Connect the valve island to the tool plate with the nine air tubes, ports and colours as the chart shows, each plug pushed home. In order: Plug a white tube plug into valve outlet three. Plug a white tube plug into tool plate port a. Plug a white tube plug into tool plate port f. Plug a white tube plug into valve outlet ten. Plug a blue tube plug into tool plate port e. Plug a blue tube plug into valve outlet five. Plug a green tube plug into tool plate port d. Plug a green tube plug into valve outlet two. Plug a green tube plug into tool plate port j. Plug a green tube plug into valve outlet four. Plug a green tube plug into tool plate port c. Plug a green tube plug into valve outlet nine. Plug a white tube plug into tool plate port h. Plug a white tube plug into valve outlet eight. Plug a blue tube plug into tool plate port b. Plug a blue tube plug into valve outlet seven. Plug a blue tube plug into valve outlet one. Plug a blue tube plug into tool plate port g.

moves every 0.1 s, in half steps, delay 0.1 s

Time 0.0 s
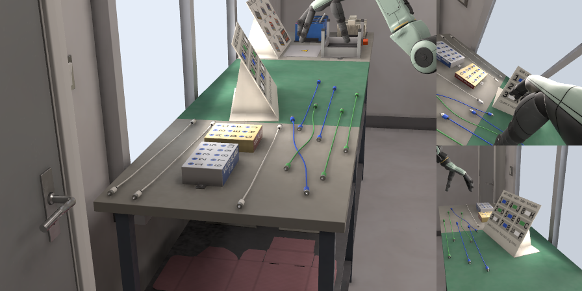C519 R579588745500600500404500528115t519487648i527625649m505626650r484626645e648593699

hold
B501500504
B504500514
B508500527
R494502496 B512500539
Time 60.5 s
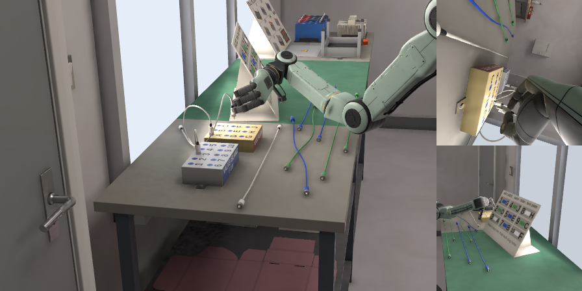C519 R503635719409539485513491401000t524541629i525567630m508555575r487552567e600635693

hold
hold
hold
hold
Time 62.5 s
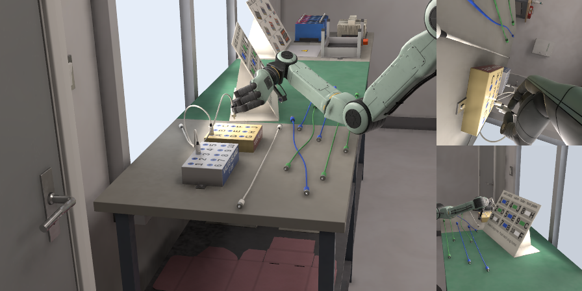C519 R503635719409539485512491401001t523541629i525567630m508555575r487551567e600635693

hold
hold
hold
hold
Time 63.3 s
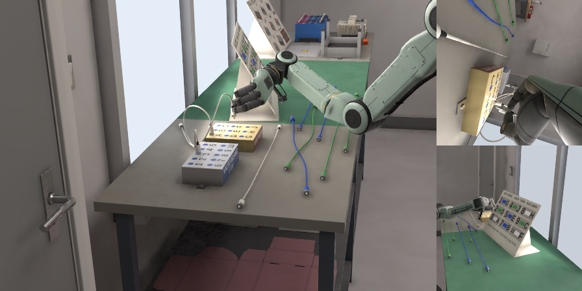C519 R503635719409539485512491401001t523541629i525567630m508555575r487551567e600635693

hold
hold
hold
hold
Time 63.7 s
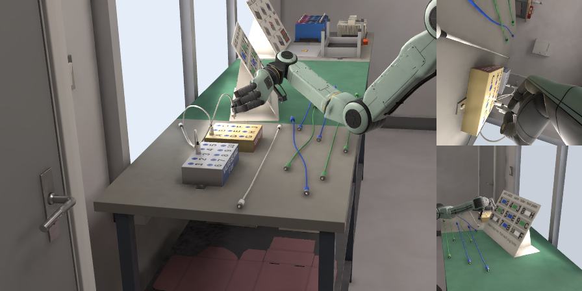C519 R503635719409539485512491401001t523541629i525567630m508555575r487551567e600635693

hold
hold
hold
hold
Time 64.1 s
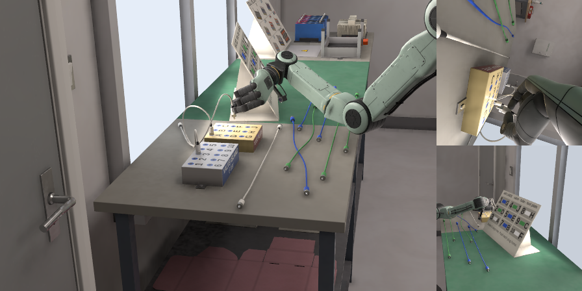C519 R503635719409539485512491401001t523541629i525567630m508555575r487551567e600635693

hold
hold
hold
hold
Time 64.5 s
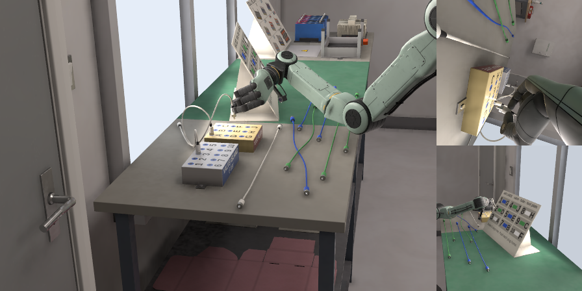C519 R503635719409539485512491401001t523541629i525567630m508555575r487551567e600635693

hold
hold
hold
hold
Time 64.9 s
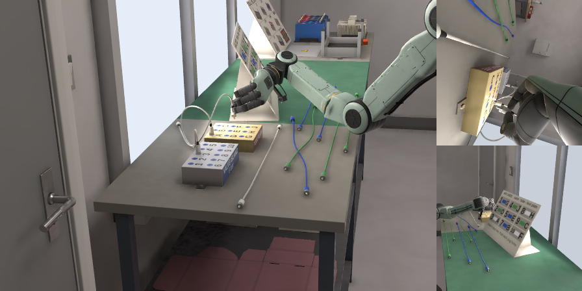C519 R503635719409539485512491401001t523541629i525567630m508555575r487551567e600635693

hold
hold
hold
hold
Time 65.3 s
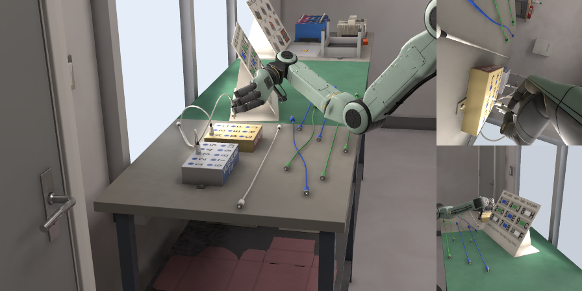C519 R503635719409539485512491401001t523541629i525567630m508555575r487551567e600635693

hold
R500510500501500502500
R500520500502500504500
R500522500502500504500
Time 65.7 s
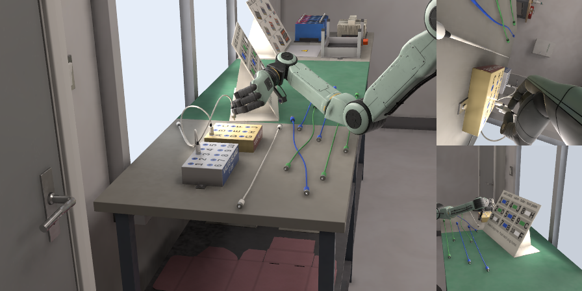C519 R503637719409539485512491401001t523541629i525567630m508555575r487551567e600635693

R500516500
R500512500
R500512500
R500512500
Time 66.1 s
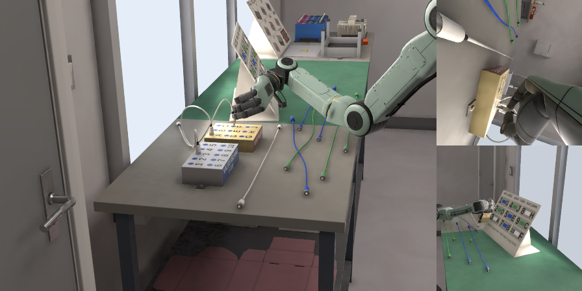C519 R503640719408538485513492401001t523541629i525567630m508555575r487551567e601636692

R500512500
Rt501509496i502490494
Rt502510496i503489494
R498508501500500500500t503512495i503487493
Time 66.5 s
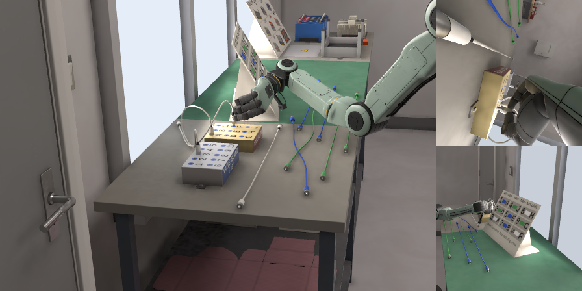C519 R503641719408537485513492401000t522542628i525568630m508555575r487551567e601637692

Rt503514494i503485492
Rt503515493i501484490
Rt504516492i502483489
hold
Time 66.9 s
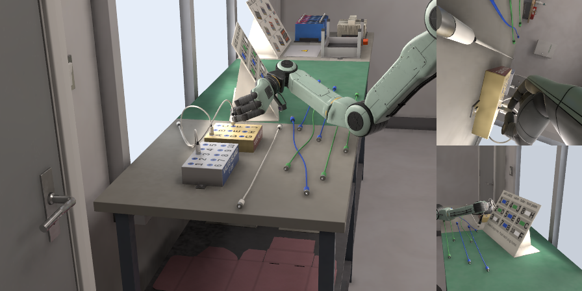C519 R503642719408537485513492401000t521542628i524567631m508555575r487551567e601637692

hold
hold
hold
hold
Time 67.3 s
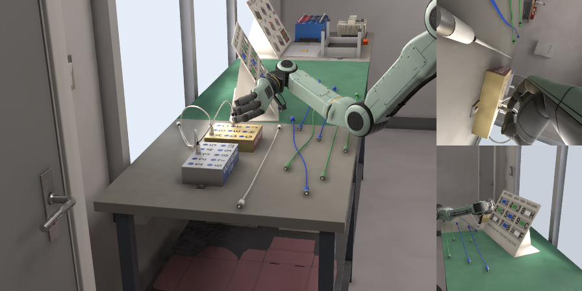C519 R503642719408537485513492401000t522542629i526567631m508555575r487551567e601637692

hold
hold
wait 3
R500506500
R501508502
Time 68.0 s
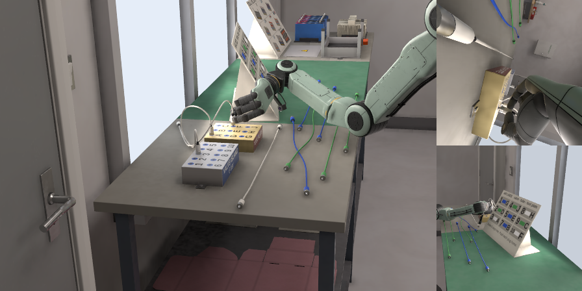C519 R503642719408537485513492401000t522542629i526567631m508555575r487551567e601637692

R503508501
hold
R500506500
hold
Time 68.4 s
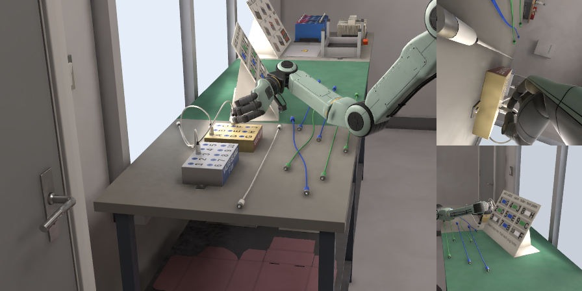C519 R503642719408537485513492401000t521542629i526567631m508555575r487551567e602637692

Rt505516491
R501506502
R501512502
R499518503
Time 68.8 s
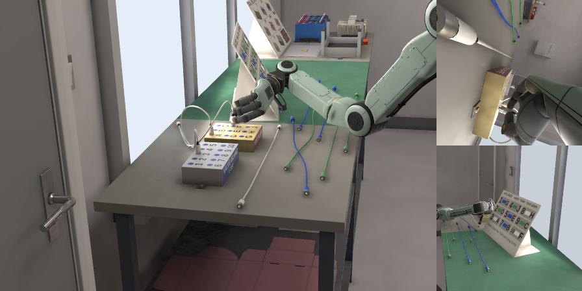C519 R503642719408537485513493401000t522542628i526567631m508555575r487551567e602637692

R499522503
R500524504
R500524504
R499528503t503516492i502484490
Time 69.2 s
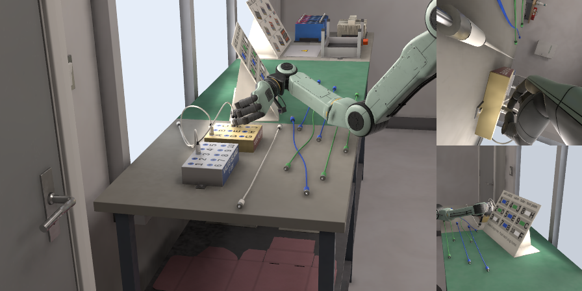C519 R503644719408537485513493401000t521542628i526567631m508555575r487551567e602637692

hold
hold
R499520503
hold
R499518503
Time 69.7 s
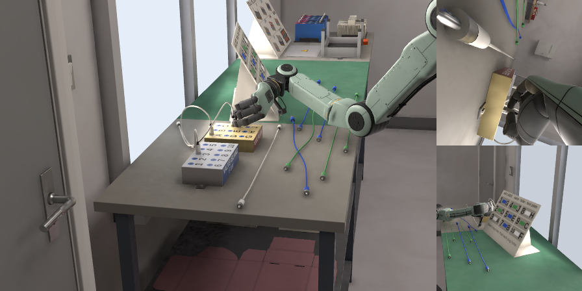C519 R503645719408537486513493401000t519543627i525568631m508555575r487551567e602637692

R500510500
R499502498t504512494i502487492
R499500498t501504498i500495497
Rt499500500i499500500
R500502500t499499500i499501500
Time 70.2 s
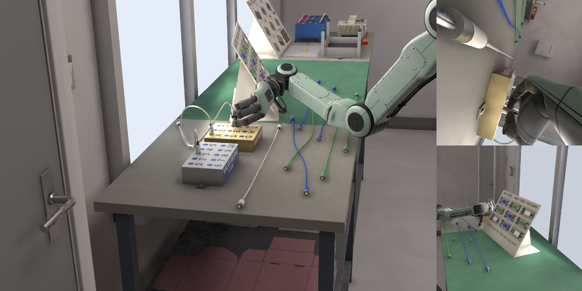C519 R503645719408538486512492401000t520543628i526568631m508555575r487551567e602637692

Ri500501500
Rt500499500i500501500
Rt500497500i500503500
Rt501493501i499508499m500499504r500499503
Rt503494500m500499507r500497507
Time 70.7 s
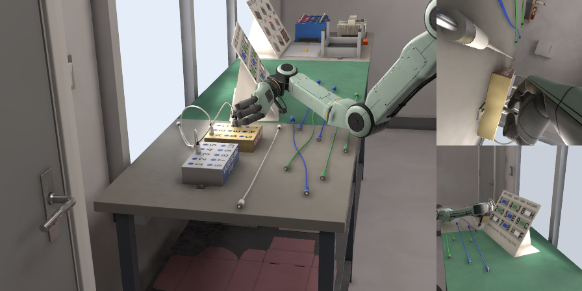C519 R503645719408537485513492401003t518540628i525571631m508555575r487551567e602637692

Rt503498501i499503500m500500507r500497508
Rt502501500m500500507r500499507
Rm500499506r500500505
Rt501501500m500499505
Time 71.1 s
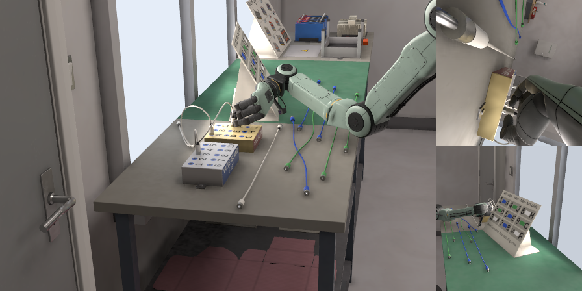C519 R503645719408537485513492401010t521536629i524577631m508554584r487548576e602637692

Rm500499503r500500502
R501496502m500500502
R512486503r500500501
R526474503
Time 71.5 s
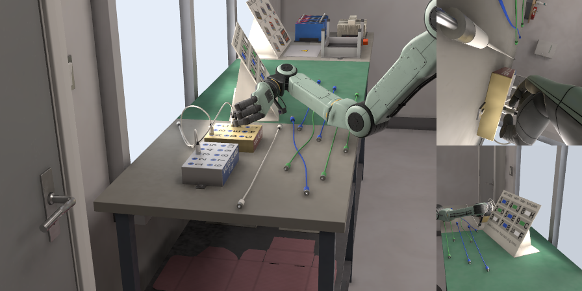C519 R503645719408537485513492401008t522537629i524576631m508552589r487549579e602637692

R538460506501504497500
R540452510500510496500
R521460512500522487500
R498474514501536478500t500498500i500502499
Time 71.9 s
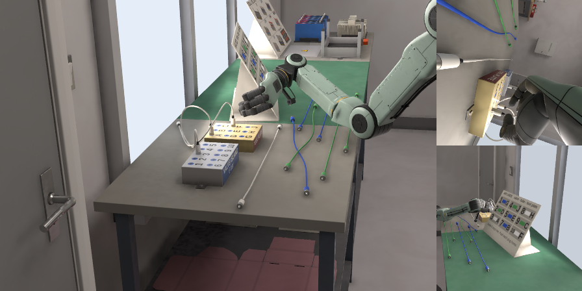C519 R511636721409539489508493401008t522537629i524576631m508553589r487549580e606639691

R481486516499546474500t500494500i499505499
R473490517496552473500
R473490517494552472500i499503500
R473490517492554473500
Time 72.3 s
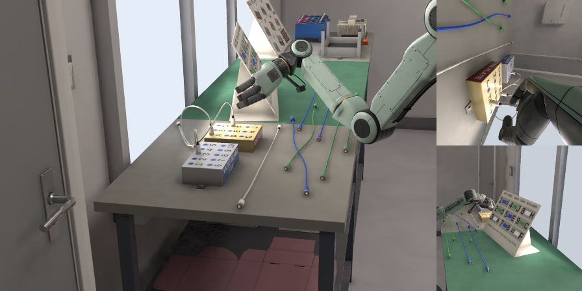C519 R508633726420557518474493404015t522532628i523580630m508553589r487549580e605641687

R471490518490554474500
R471490518486554475500
R471490518485554478500
R473492517484554479500
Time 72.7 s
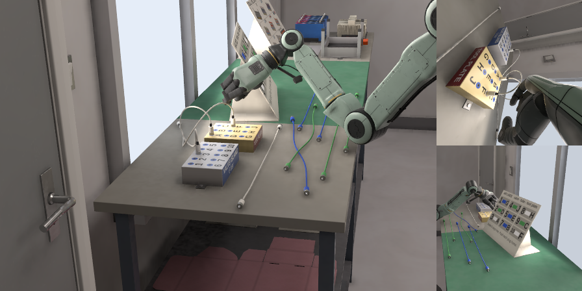C519 R503632731446574540436495423017t522531629i523581630m508553589r487549580e599639685

R473490517483556482500
R473490517480556485500
R473492517479556488500
R475492516477556489500
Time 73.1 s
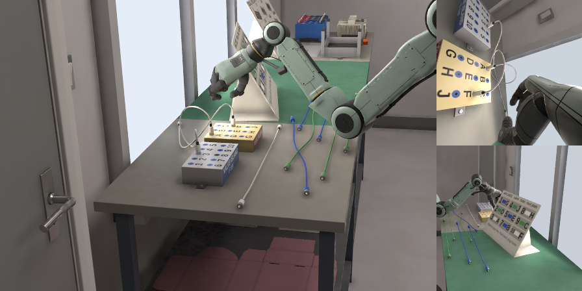C519 R498630735476586545410498457017t522531629i523581630m508553589r487549580e589634684

R476490515476554491500
R476490515478554495500
R476492515479556497500
R476492515478556501500
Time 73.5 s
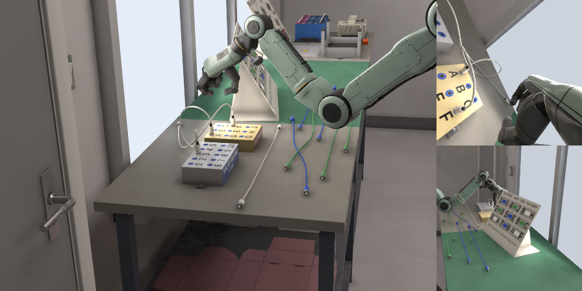C519 R494629739500594533400500499017t522531629i523581630m508553589r487549580e579626686

R478492515478556504500
R480492514478556506500
R479492512480556509500
R479492512482556513500
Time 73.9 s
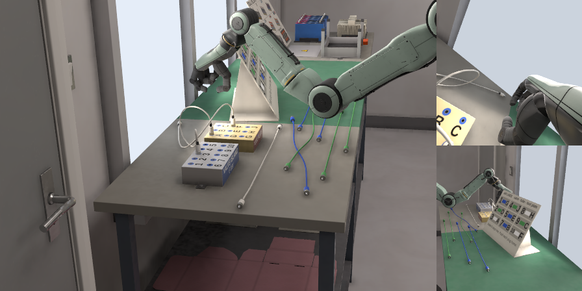C519 R489627741508599514409502542017t522531629i523581630m508553589r487549580e573619687

R479492512484556514500
R481492511485556516500
R480490509487556519500
R480492509490556520500
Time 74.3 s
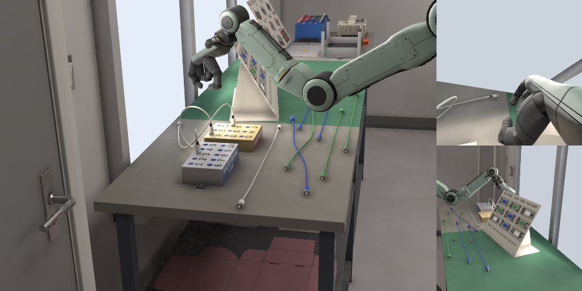C519 R484625743500600497436502576017t522531629i523581630m508553589r487549580e569614687

R482494508492556521500
R482492508495556522500
R480492509497554521500
R479492507498554523500
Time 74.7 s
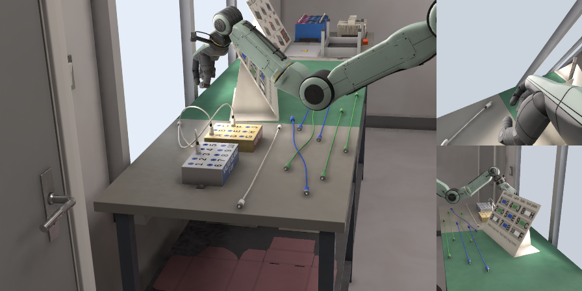C519 R479623745481598494474501597017t522531629i523581630m508553589r487549580e566612684

R479492508500556524500
R481494507505556524500
R481494507508552521500
R483494506507546519500
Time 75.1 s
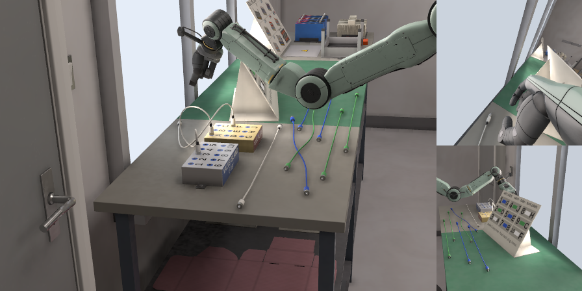C519 R474621748463593506516501599017t522531629i523581630m508553589r487549580e563610680

R487494506507534514500
R492498502506522508500
R496498502503512505500
hold
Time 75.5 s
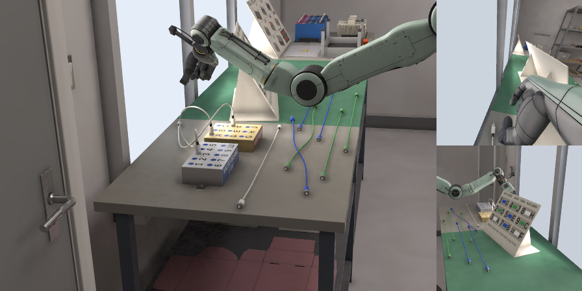C519 R471620749457588521542500591017t522531629i523581630m508553589r487549580e559607677

hold
hold
R500504500
R499514498e500512500
R500528500e500528500
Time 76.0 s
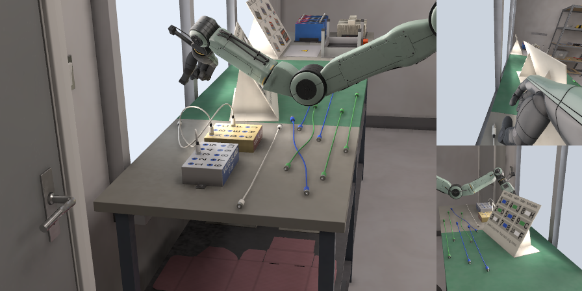C519 R471620749456587522544500590017t522531629i523581630m508553589r487549580e559607677

R500542500e500540500
R500552500e502544499
R500544500e502540499
R500534500e500536500
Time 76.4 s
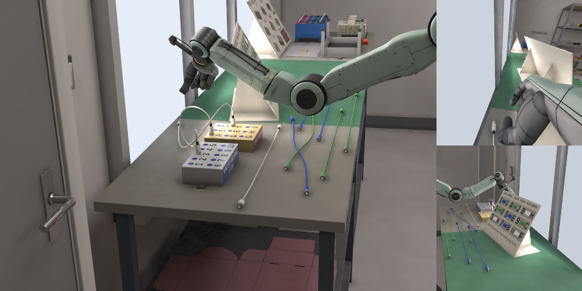C519 R471630749456587521544500590017t522531629i523581630m508553589r487549580e559615677

R500532500e498536501
R500540500e500540500
R500540500e500540500
R500538500e500538500
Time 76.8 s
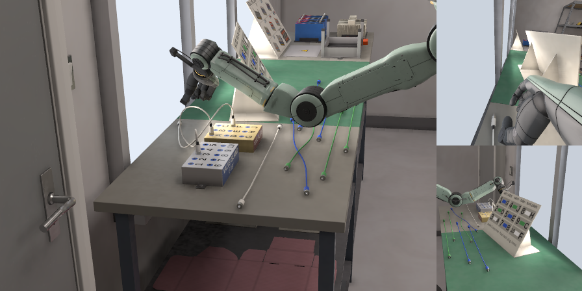C519 R471638749456587521544500590017t522531629i523581630m508553589r487549580e559623677

R500534500e500536500
R502532499e498536501
R502526499e496534502
R500512500
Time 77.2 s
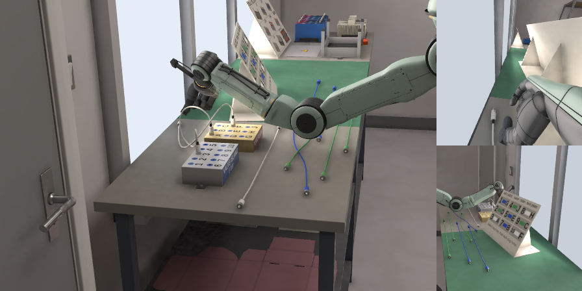C519 R471646749456587521544500590017t522531629i523581630m508553589r487549580e559632677

hold
hold
hold
hold
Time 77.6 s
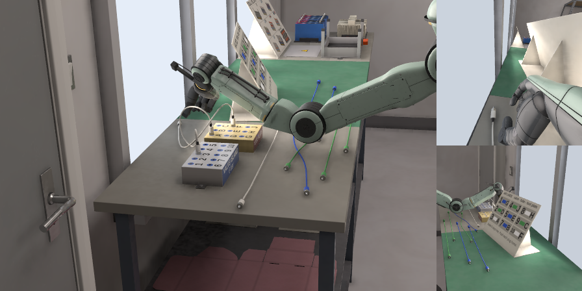C519 R471647749456587522544500590017t522531629i523581630m508553589r487549580e559634677

R486512509499504498500t500499500i500501500
R473520517499506498500
R467526520500508500500i500501500
R468530522500508500500
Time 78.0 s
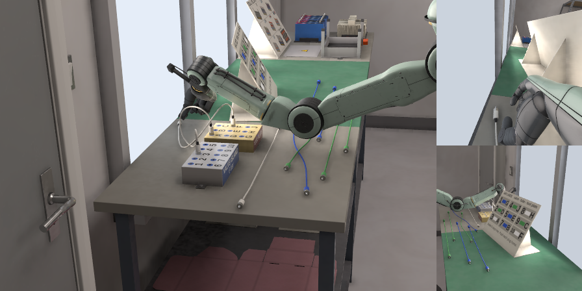C519 R468650751457588522546500589018t522531628i523582630m508553589r487549580e556629678

R475528516500506500500
R482524513500506500500
R488522508
R491518504
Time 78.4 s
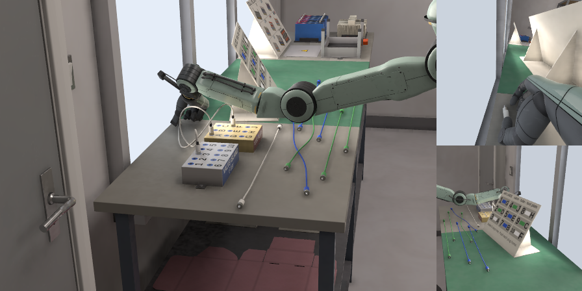C519 R462656755459588524551500586018t522530629i523582630m508553589r487549580e552618680

R495516503
R496512502
R498508501
hold
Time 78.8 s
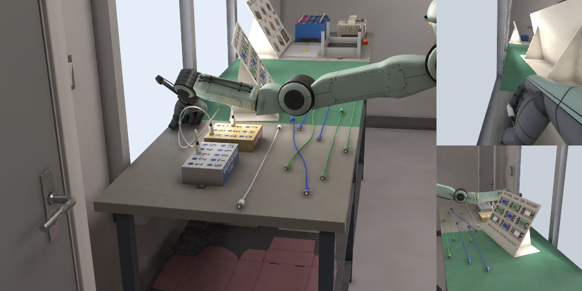C519 R461659756459588525551500586018t522531628i523582630m508553589r487549580e551614680

Rt500499501
Rt500502501i500497501
Rt500504501i501496501
Ri501495500
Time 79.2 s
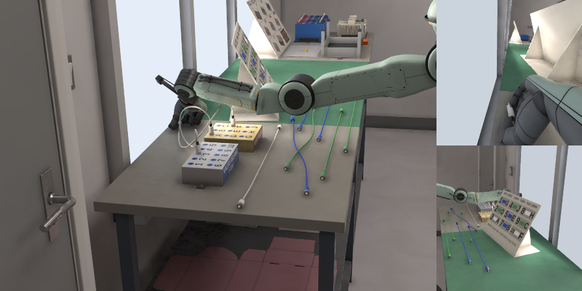C519 R461659756459588524551500586016t523531629i523581630m508553589r487549580e551614680

Rt499504500i500495500
Rt500501499i500497499
Rt500507497i501492496m500500497r500500497
Rt501514494i503486493m500500496r500500496
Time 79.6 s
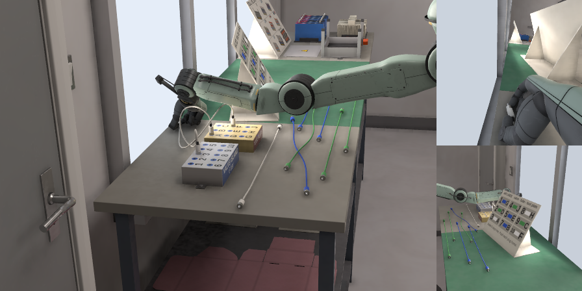C519 R460659756459588524551500586013t523533629i523578631m508553589r487549580e551614680

Rt501516494i503485493
R502500499t501517494i503484493m500500496r500500497
R501492502t501512497i501490497m500500496r500500497
R500478500t501505500i500495500m500500496r500500497
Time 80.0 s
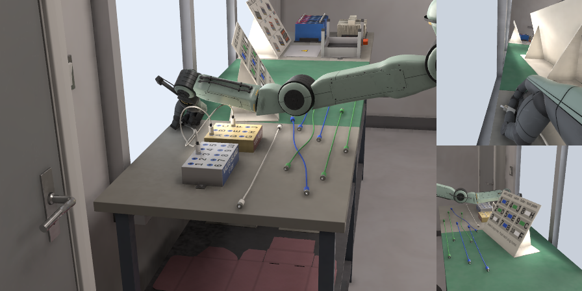C519 R461660756459588524551500586000t522542625i525569627m508553584r487549575e551614680

R500466500t501501500i500498500m500500496r500501497
R500468500m500500496r500501497
Rt501505499i501493498r500501497
R500498500m500501497r500501497
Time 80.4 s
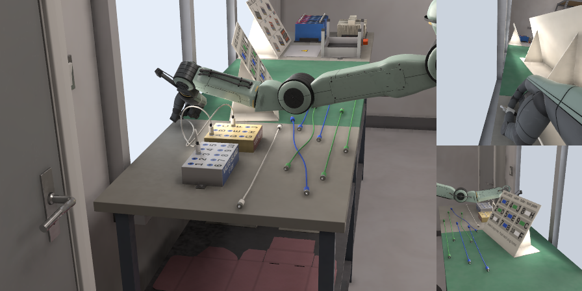C519 R461654756459588525551500586001t523541627i525570629m508553579r487550571e551613680

Rt501506499r500501497
Rt501507498i501493497m500501498r500501498
R500502500r500501499
R500510500
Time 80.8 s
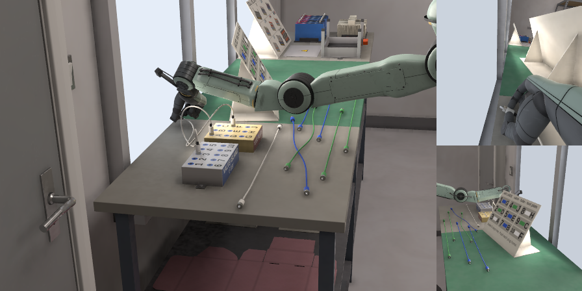C519 R461654756459588524551500586000t522542628i524569630m508554576r487551568e551613680

R500518500
R502522499
R502520499
R500518500
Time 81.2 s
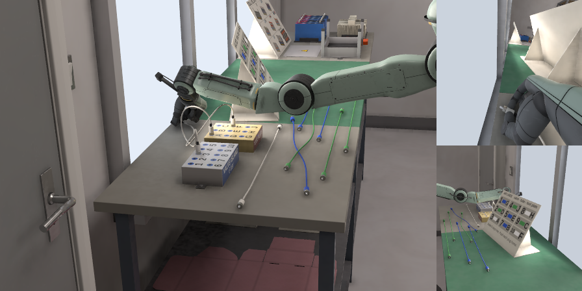C519 R461658756459588524551500586000t522542628i524569630m508554576r487551567e551614680

R500514500t501504498i501496498
Rt500501500i500499500
Rt500499500i500501500
R500506500
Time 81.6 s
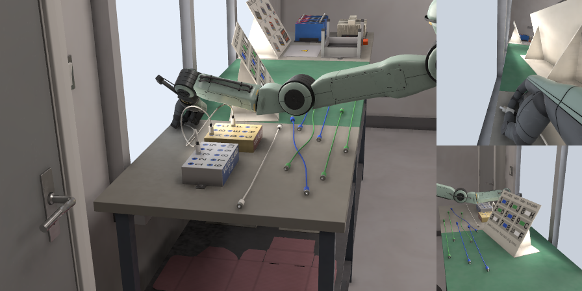C519 R461659756459588525551500586001t523542628i524570631m508554576r487551567e551614680

Rt500499500i500501499
Rt500498500i500501500
Rt499496500i499503500
Ri499503500
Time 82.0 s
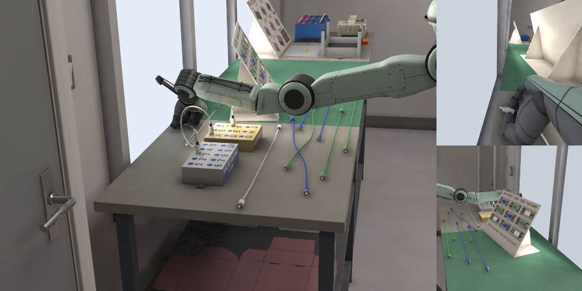C519 R461660756459588525551500586003t523540627i524571630m508554576r487551567e551614680

Rt499497501i499503501
Ri499503501
R501504497t500498501
R505504496
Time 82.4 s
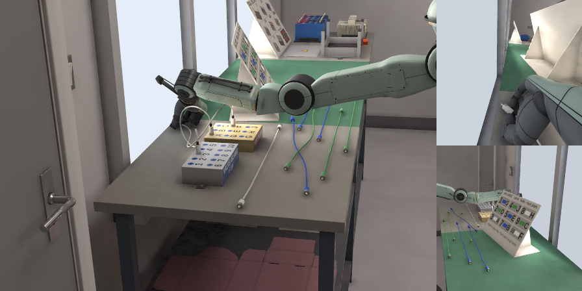C519 R461660756459588525551500586007t522538628i524574630m508554576r487551567e551614680

R506504495i500501500
R508504494m500498514r500497512
R506504495t499502500i500498499m500498513
R504504498t500504499i501495498m500500507r500499506
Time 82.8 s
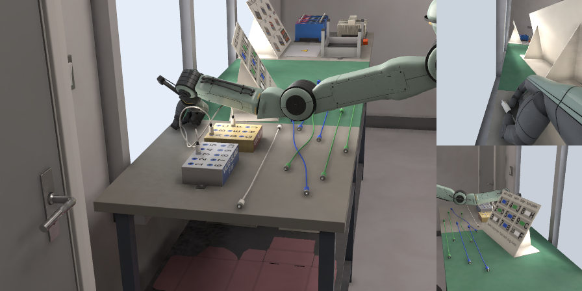C519 R462660755459588525551500586007t523537628i524575630m508552583r487549574e552618679

Rt500507498i501493497m500500497r500500497
Rt500504499i501496499r500500496
Rt500506498i501495498m500500496r500500497
Rt500509497i501492497m500500496r500500497
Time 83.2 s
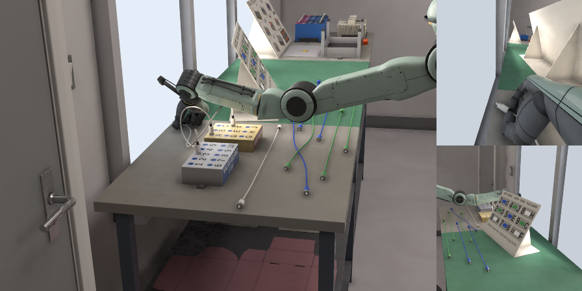C519 R462660755459588524551500586000t523542627i525569628m508552584r487548574e552619679

R500498500t501510495i502490495m500500496r500501497
R500492500t501509496i502491496m500500496r500501497
R500480500t501509496m500500497r500501497
R500466500t500505498i500495498m500501497r500501497
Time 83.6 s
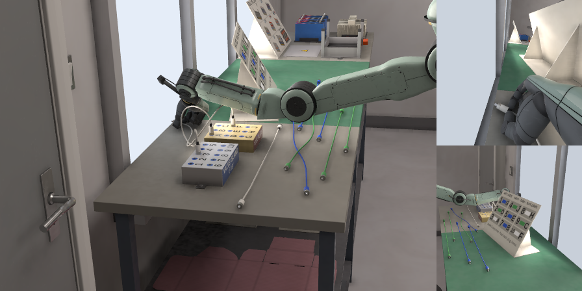C519 R462659755459588524551500586000t523543627i525569629m508552579r487550571e552619679

R500468500
R500482500m500502498r500501498
Rt501507498i501493498r500502499
hold
